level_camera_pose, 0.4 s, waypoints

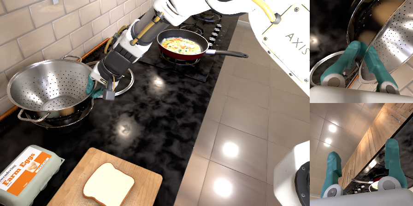R 459 239 417, 0 100 0, -93 0 -38, 72. L -139 426 477, -54 84 4, -84 -54 8, 3. Camera 588, 7 69 72, 99 -10 0
R615560354500600500407500462072 L465607369446584504416446508003

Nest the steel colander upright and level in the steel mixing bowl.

R615560354500600500407500463072 L465610369445584505417445508000
